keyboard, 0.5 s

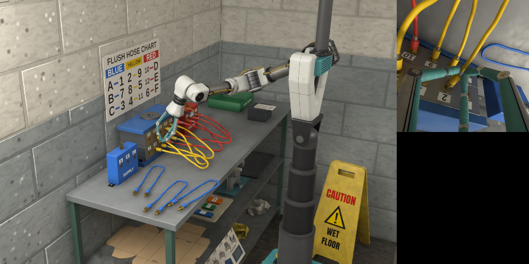R -162 912 2126, -37 93 4, -44 -13 -89, 4, tips 0 -13 198, 4 5 197, -3 5 196. Base. Camera 1027, 0 38 93, 100 -1 0

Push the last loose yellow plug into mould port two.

> r8 w8 k3 q6 l5 z49 thumb 0 11 -7 index -13 -7 -11 middle 12 -8 -11
